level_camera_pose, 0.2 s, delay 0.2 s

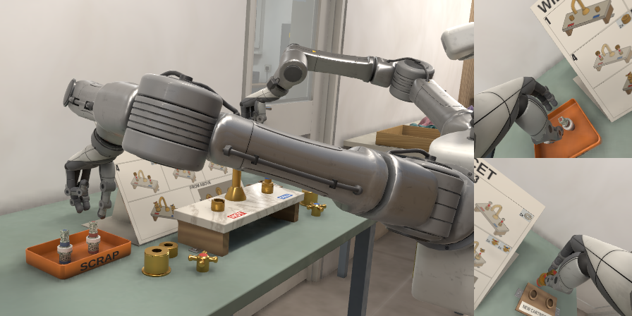R 53 245 1521, -4 100 3, -78 -6 62, 1, tips 16 38 134, 17 61 136, 7 49 68, -11 46 60. L -271 329 1009, 0 100 0, 81 1 -58, 43, tips 14 -21 134, 25 -81 136, 7 -80 135, -11 -44 71. Base. Camera 428, 1 21 98, 100 -5 0
R513561630496600503422494562001t500500500i500500500m500500500r500500500 L432582502500600500581501442043t500500500i500500500m500500500r500500500 B500500500

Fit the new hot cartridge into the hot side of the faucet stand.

R505552610496600504422495562000t500513496i502488496m500499500 L432583502499600500581501442034t500495500i500507499m500503500r500500499
